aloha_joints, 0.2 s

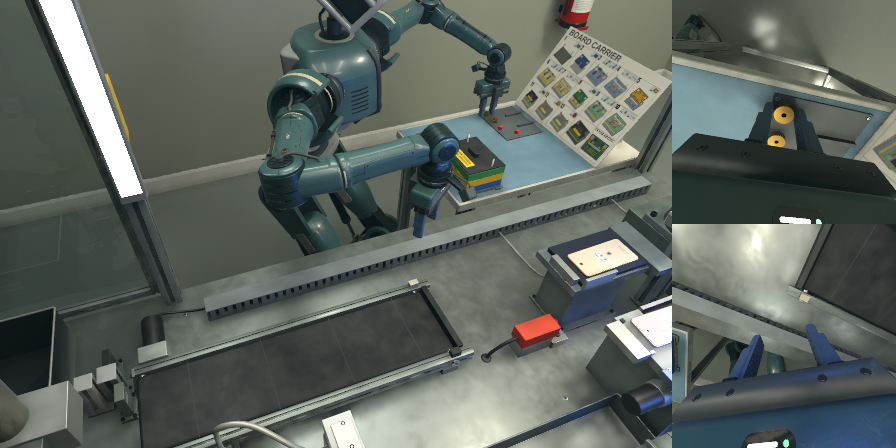R joints 111 69 -101 113 -80 96 51, 401 -323 160, 0 -1 -100, -14 -99 1, 60. L joints 97 83 -114 96 89 -71 -32, 389 488 -7, 1 -1 -100, 70 71 0, 30. Torso joints 346. Base. Camera 555 -1099 894, -31 65 -69, 90 43 -1
[1.686, 1.456, -1.996, 1.683, 1.557, -1.247, -0.554, 0.28, 1.930, 1.210, -1.754, 1.968, -1.398, 1.670, 0.895, 0.55, 0.346, 0.000, 0.000, 0.000]

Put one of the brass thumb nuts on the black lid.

[1.686, 1.456, -1.995, 1.683, 1.557, -1.247, -0.554, 0.16, 1.930, 1.209, -1.755, 1.968, -1.398, 1.670, 0.895, 0.55, 0.346, 0.000, 0.000, 0.000]
